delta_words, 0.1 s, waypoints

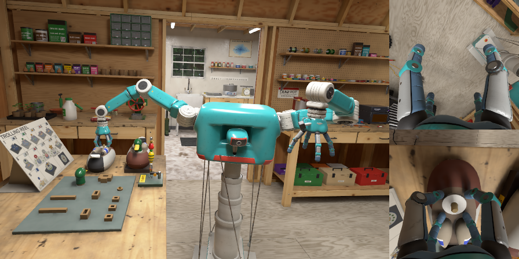R -537 474 1488, 2 100 -1, 79 -2 -61, 54, tips 0 -34 123, 34 0 123, 0 33 123, -33 0 123. L 428 268 868, 0 100 -1, -99 0 13, 126, tips 0 73 123, 73 0 123, 0 -73 123, -73 0 123. Base. Camera 569, 1 23 97, 100 -4 0

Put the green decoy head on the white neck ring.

R up 15 tipaway 0 open 1t500500500i499500500m500500500r500500500 L tipaway 0 B500500500
